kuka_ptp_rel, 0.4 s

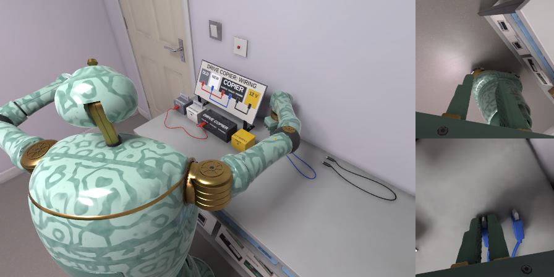R joints 91 44 -84 49 116 -98 3, 630 -438 17, 1 1 -100, 54 -84 0, 10. L joints 108 76 -90 104 136 -107 63, 472 383 138, 1 -21 -98, 1 -98 21, 31. Torso joints 232. Base. Camera -221 -322 779, 71 18 -68, 20 -98 -5

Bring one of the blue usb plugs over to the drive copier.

R: PTP_REL {A1 5.80, A2 11.54, A3 -0.72, A4 24.35, A5 5.49, A6 -8.65, A7 16.89}
R: GRIP(0.0)
L: GRIP(35.8)
